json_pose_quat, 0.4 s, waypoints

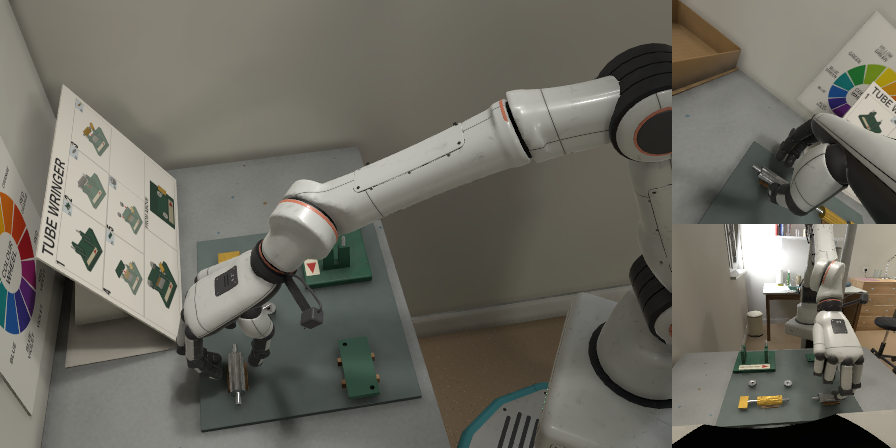R 635 300 74, -1 -2 -100, 83 55 -1, 38, tips 22 37 177, 33 96 178, 9 96 178, -14 57 94, -30 56 85. Base. Camera 251 732 934, 30 -63 -72, -91 -41 -2
{"arm": {"position": [0.635, 0.300, 0.074], "rotation": [0.001, 0.473, 0.881, -0.008], "gripper": 0.038, "thumb": [0.022, 0.037, 0.177], "index": [0.033, 0.096, 0.178], "middle": [0.009, 0.096, 0.178], "ring": [-0.014, 0.057, 0.094], "little": [-0.030, 0.056, 0.085]}, "base": [0.000, 0.000, 0.000]}

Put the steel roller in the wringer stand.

{"arm": {"position": [0.635, 0.300, 0.034], "rotation": [0.002, 0.473, 0.881, -0.002], "thumb": [0.022, 0.039, 0.177], "index": [0.033, 0.095, 0.178], "middle": [0.009, 0.095, 0.178]}}
